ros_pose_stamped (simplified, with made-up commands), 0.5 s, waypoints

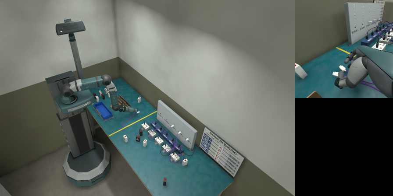R 176 590 57, -38 67 -64, 87 50 0, 19, tips 17 23 106, 17 70 107, 6 43 75. Base. Camera 1605 -241 1617, -62 44 -65, 57 82 1
pose: {position: {x: 0.1761, y: 0.5903, z: 0.0571}, orientation: {x: -0.455, y: -0.783, z: -0.211, w: 0.367}}
gripper: {position: 0.0189}
thumb: {thumb_x: 0.0174, thumb_y: 0.0229, thumb_z: 0.1062}
index: {index_x: 0.0168, index_y: 0.0704, index_z: 0.1075}
middle: {middle_x: 0.0062, middle_y: 0.0431, middle_z: 0.0747}
base: {forward: 0.0000, left: 0.0000, turn_left: 0.000}

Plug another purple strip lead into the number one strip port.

pose: {position: {x: 0.1769, y: 0.5903, z: 0.0311}, orientation: {x: -0.456, y: -0.783, z: -0.212, w: 0.366}}
gripper: {position: 0.0187}
thumb: {thumb_x: 0.0172, thumb_y: 0.0224, thumb_z: 0.1062}
index: {index_x: 0.0169, index_y: 0.0706, index_z: 0.1074}
middle: {middle_x: 0.0062, middle_y: 0.0432, middle_z: 0.0748}
